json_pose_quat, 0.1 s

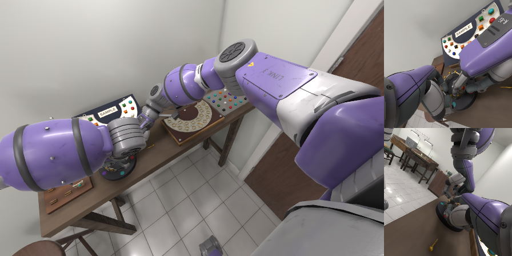R 494 -27 21, -10 34 -93, -24 90 36, 0, tips 32 78 94, 29 114 120, 5 40 64, -10 38 59. L 455 45 51, -8 11 -99, -80 -59 0, 4, tips 18 -33 106, 18 -61 108, 6 -43 74, -10 -40 66. Base. Head -34 52. Camera 147 -42 510, 51 -34 -79, -56 -83 0
{"right": {"position": [0.494, -0.027, 0.021], "rotation": [0.027, 0.129, -0.975, -0.180], "gripper": 0.000, "thumb": [0.032, 0.078, 0.094], "index": [0.029, 0.114, 0.120], "middle": [0.005, 0.040, 0.064], "ring": [-0.010, 0.038, 0.059]}, "left": {"position": [0.455, 0.045, 0.051], "rotation": [0.031, -0.890, 0.450, 0.062], "gripper": 0.004, "thumb": [0.018, -0.033, 0.106], "index": [0.018, -0.061, 0.108], "middle": [0.006, -0.043, 0.074], "ring": [-0.010, -0.040, 0.066]}, "base": [0.000, 0.000, 0.000], "head": [-0.590, 0.903]}

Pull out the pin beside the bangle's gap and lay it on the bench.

{"right": {"position": [0.494, -0.029, 0.016], "rotation": [0.024, 0.130, -0.977, -0.170], "index": [0.027, 0.097, 0.125], "middle": [0.005, 0.040, 0.063], "ring": [-0.009, 0.037, 0.059]}, "left": {"position": [0.456, 0.045, 0.044], "rotation": [0.030, -0.896, 0.438, 0.063], "index": [0.019, -0.061, 0.108], "ring": [-0.010, -0.041, 0.065]}}
